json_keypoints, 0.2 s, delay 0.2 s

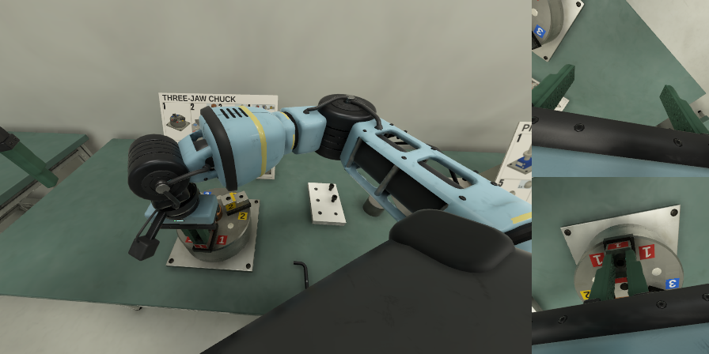R 415 19 132, 0 0 -100, 45 89 0, 15. L 514 252 303, -1 0 -100, 0 100 0, 110. Base. Head -26 46. Camera 188 -35 507, 63 -30 -72, -44 -90 0
{"right": {"points": [415.0, 18.7, 252.1, 406.9, 2.9, 132.1, 422.6, 34.3, 132.1]}, "left": {"points": [514.7, 252.3, 423.3, 513.8, 317.2, 303.2, 513.8, 187.2, 303.4]}, "base": [0.0, 0.0, 0.000], "head": [-0.452, 0.801]}

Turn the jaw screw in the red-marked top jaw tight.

{"right": {"points": [415.0, 18.5, 252.1, 406.5, 12.8, 132.1, 422.9, 24.3, 132.1]}, "left": {"points": [514.9, 252.4, 423.3, 514.0, 317.3, 303.2, 514.0, 187.3, 303.4]}, "base": [0.0, 0.1, 0.000], "head": [-0.450, 0.800]}
